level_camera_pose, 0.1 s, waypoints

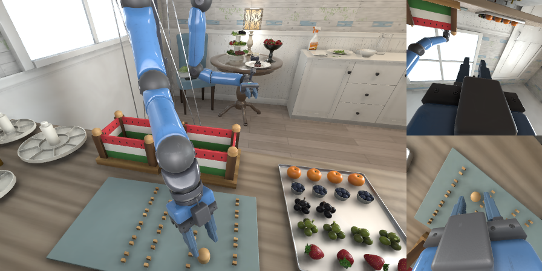R -4 457 229, 24 92 -31, -80 0 -60, 44. L 254 410 954, -2 0 -100, 100 0 -2, 24. Base. Camera 539, 0 57 82, 100 1 0
R499614307524592469420500440044 L564602489498500400600500498024 B500500500

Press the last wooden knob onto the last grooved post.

R499616307 L564604488497500400600499497024
